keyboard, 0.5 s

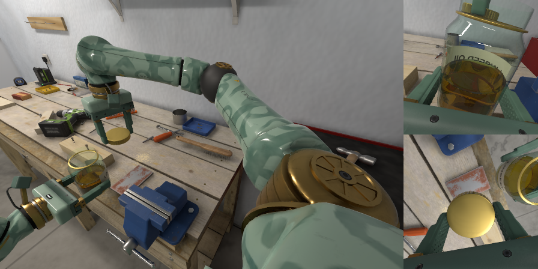R -248 291 432, -3 100 -2, -66 -3 -75, 67. L -302 384 348, 51 10 86, 85 7 -52, 78. Camera 502, 0 56 83, 100 0 0

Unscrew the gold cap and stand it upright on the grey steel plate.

R> d10 f85 w19 k5 e53 l1 x10 L> x10
